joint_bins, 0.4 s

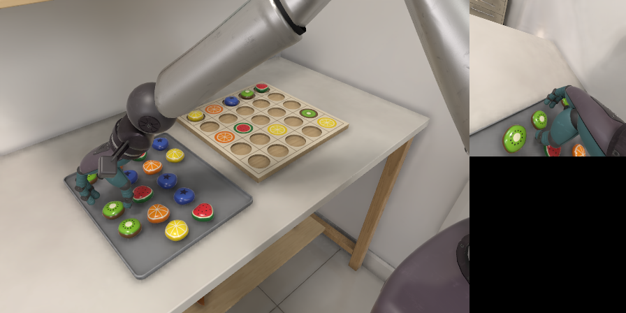R joints -19 49 24 85 -36 14 16, 558 389 794, 1 1 -100, 71 71 1, 56, tips 15 11 125, 24 82 125, 7 83 126, -10 40 66, -21 39 59. Torso joints 572. Camera 53 424 1256, 66 -41 -62, -53 -85 0

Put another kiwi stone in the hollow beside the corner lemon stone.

124 133 122 128 127 121 130 148 128 128 128 128 128 128 128 128 128 128 128 128 128 128 128 128
